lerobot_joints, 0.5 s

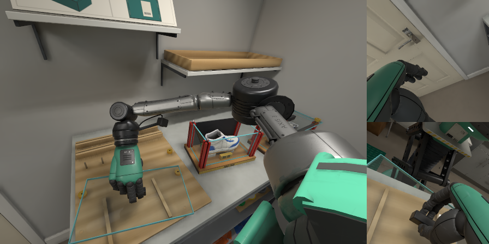R joints 107 48 -110 99 132 -88 -110, 388 -162 92, -3 1 -100, -90 44 3, 11, tips 15 33 124, 24 58 125, 7 59 125, -9 41 58, -21 40 52. L joints 90 66 -37 116 79 -106 40, 445 285 371, 0 1 -100, -100 0 0, 96, tips 15 12 123, 21 -106 124, 4 -106 125, -13 -107 122, -28 -104 102. Torso joints 237. Base. Head -42 26. Camera 129 -61 491, 61 -60 -52, -66 -75 9
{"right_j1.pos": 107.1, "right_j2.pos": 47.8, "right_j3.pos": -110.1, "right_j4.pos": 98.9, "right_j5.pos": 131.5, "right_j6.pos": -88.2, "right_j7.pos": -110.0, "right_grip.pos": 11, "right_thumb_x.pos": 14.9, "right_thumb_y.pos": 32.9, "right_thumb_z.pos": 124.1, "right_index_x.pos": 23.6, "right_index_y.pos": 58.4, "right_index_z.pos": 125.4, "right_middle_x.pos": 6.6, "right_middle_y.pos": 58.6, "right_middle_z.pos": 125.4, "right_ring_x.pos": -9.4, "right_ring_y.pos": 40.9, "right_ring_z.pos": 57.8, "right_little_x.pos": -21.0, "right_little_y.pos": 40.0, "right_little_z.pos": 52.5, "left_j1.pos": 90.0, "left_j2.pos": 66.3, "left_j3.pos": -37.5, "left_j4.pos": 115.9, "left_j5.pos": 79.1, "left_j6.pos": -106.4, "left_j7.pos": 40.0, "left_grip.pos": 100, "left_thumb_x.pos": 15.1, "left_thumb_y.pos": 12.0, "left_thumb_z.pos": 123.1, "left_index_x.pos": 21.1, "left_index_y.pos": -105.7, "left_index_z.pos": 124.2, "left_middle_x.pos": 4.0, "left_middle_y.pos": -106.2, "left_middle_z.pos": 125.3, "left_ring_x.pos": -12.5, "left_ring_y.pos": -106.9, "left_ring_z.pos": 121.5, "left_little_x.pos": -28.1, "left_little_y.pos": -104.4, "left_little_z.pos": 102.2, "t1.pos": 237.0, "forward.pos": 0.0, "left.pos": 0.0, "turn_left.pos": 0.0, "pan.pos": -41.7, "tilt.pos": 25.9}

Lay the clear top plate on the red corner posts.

{"right_j1.pos": 116.0, "right_j2.pos": 60.7, "right_j3.pos": -111.1, "right_j4.pos": 105.6, "right_j5.pos": 136.0, "right_j6.pos": -83.9, "right_j7.pos": -93.6, "right_grip.pos": 0, "right_thumb_x.pos": 17.5, "right_thumb_y.pos": 54.9, "right_thumb_z.pos": 115.8, "right_index_x.pos": 21.7, "right_index_y.pos": 47.8, "right_index_z.pos": 121.6, "right_middle_x.pos": 5.6, "right_middle_y.pos": 48.0, "right_middle_z.pos": 120.3, "right_ring_x.pos": -9.9, "right_ring_y.pos": 41.8, "right_ring_z.pos": 56.6, "right_little_x.pos": -20.9, "right_little_y.pos": 40.5, "right_little_z.pos": 51.6, "left_j1.pos": 90.3, "left_j2.pos": 66.2, "left_j3.pos": -37.4, "left_j4.pos": 115.8, "left_j5.pos": 79.2, "left_j6.pos": -106.7, "left_j7.pos": 40.0, "left_grip.pos": 100, "left_thumb_x.pos": 15.1, "left_thumb_y.pos": 12.0, "left_thumb_z.pos": 123.1, "left_index_x.pos": 21.1, "left_index_y.pos": -105.7, "left_index_z.pos": 124.2, "left_middle_x.pos": 4.0, "left_middle_y.pos": -106.2, "left_middle_z.pos": 125.3, "left_ring_x.pos": -12.5, "left_ring_y.pos": -106.9, "left_ring_z.pos": 121.5, "left_little_x.pos": -28.1, "left_little_y.pos": -104.4, "left_little_z.pos": 102.2, "t1.pos": 235.4, "forward.pos": -0.1, "left.pos": -0.1, "turn_left.pos": 0.0, "pan.pos": -41.7, "tilt.pos": 25.9}
